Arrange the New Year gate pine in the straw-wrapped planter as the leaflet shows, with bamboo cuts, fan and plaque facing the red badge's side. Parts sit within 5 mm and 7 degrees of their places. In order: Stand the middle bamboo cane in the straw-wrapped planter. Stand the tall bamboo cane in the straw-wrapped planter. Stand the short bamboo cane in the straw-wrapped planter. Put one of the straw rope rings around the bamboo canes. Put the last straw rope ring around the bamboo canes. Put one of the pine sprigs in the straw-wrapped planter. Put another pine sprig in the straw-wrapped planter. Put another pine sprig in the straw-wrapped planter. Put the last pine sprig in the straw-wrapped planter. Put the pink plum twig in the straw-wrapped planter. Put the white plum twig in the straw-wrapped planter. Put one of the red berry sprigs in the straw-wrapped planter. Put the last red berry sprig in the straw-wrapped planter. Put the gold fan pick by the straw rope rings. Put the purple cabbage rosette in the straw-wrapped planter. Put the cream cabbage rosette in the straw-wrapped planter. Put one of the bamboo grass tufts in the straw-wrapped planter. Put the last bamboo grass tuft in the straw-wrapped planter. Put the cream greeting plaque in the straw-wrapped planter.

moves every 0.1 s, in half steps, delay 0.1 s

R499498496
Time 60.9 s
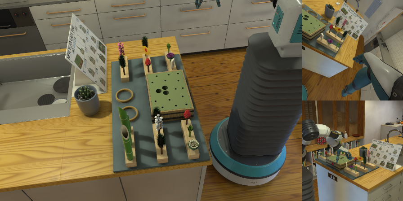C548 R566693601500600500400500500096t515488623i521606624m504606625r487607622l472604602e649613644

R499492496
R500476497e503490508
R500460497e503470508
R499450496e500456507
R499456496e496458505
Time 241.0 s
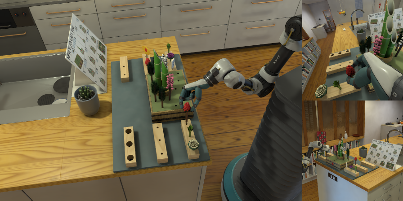C548 R526722442472570435408499539017t515524624i516568625m507545563r490542556l478541551e621740488

hold
hold
hold
R495478514500516500500
R489460528500530500500
R489454533500538500500
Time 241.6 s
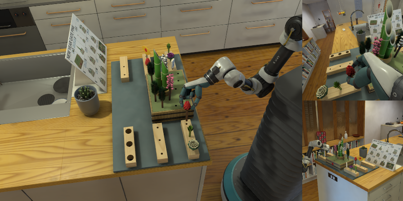C548 R525720443470571436409500542017t515524624i516568625m507545563r490542556l478541551e619740486

R491462529502538499500
R492470523502540499500
R493474520500538500500
R496478518500538500500
R495480516500538500500
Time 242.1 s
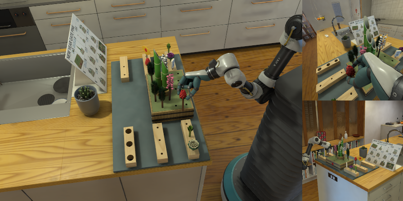C548 R522712451451571449428500569017t515524624i516568625m507545563r490542556l478541551e616737474

R495484514500538500500
R497486512500540500500
R496488511502540499500
R497490510502538499500
R496494508501538502500
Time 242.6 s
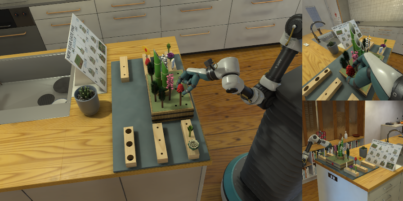C548 R520709455437571468455501589017t515524624i516568625m507545563r490542556l478541551e614733462

R496496508501538502500
R496498508501538502500
R495498506500538500500
R495502506500538500500
R494504505500538500500
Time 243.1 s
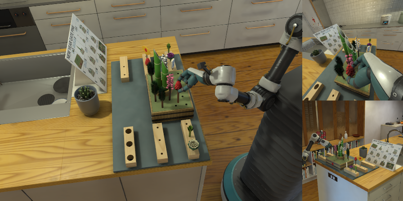C548 R518708459430571490486500599017t515524624i516568625m507545563r490542556l478541551e610729457

R494508505500536500500
R494510505500530500500
R496514505500518500500
R500514503500508500500
R503510500
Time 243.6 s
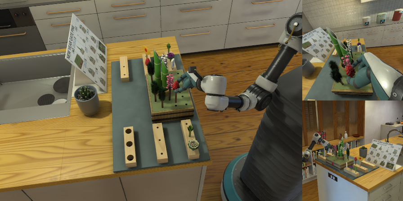C548 R515711461430571510513500599017t515524624i516568625m507545563r490542556l478541551e604726455

hold
hold
hold
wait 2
R504494499
hold
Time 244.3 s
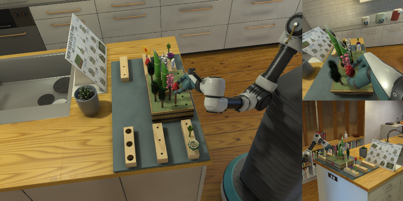C548 R515713461430571510514500599017t515524624i516568625m507545563r490542556l478541551e605726455

hold
hold
R504508499
R506520501
R506520501
R504512499
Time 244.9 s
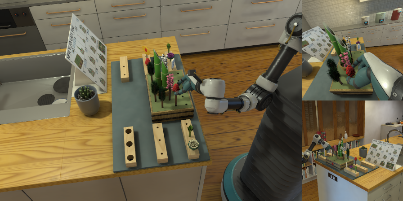C548 R516716461430571510514500599017t515524624i516568625m507545563r490542556l478541551e606727456

R504506499
R504506499
hold
hold
hold
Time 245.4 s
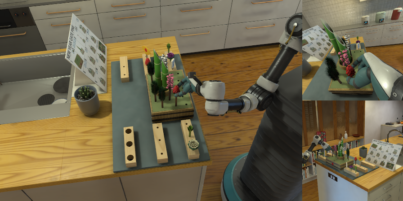C548 R516718461430571510514500599017t515524624i516568625m507545563r490542556l478541551e607728456

R500502497502500499500
R499512496503500498500
R499526496503500498500
R503538498
R504534499
R504524499t501508498i500492498r500501500
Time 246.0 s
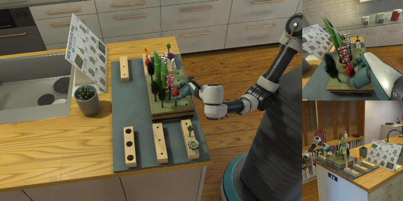C548 R515723460431572511514498599017t515524624i516568625m507545563r490542556l478541551e608729457

R503510500t501503500i500497500
Rt500499500i500501500r500499500
Rt500497500i501503500r500499500
Rt500495500i501505500
Ri500504500
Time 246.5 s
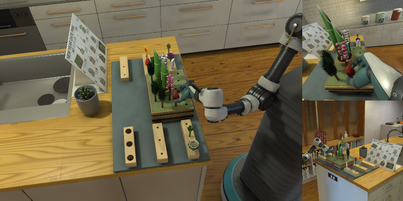C548 R516727461431572511514498599020t516522624i516570625m507545563r490541556l478541552e609730458

Rt500497500m500499503r500500502l500499502
Ri499502500m500500506l500499504
Rm500498507r500499506l500499503
Rm500500506r500499504l501498503
Rm500500505l501498503
